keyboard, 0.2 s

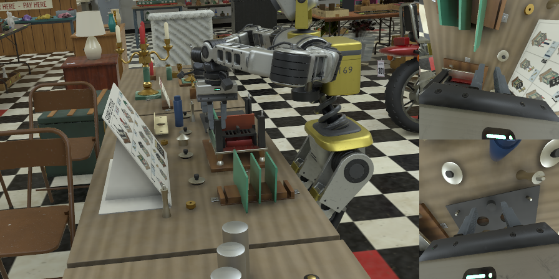R -50 517 1953, 0 100 0, -11 0 99, 52. L -1 418 1387, -2 100 0, -99 -2 -11, 22. Base. Camera 596, -2 32 95, 100 6 0

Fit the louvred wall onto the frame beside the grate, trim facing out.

L> d3 f8 s53
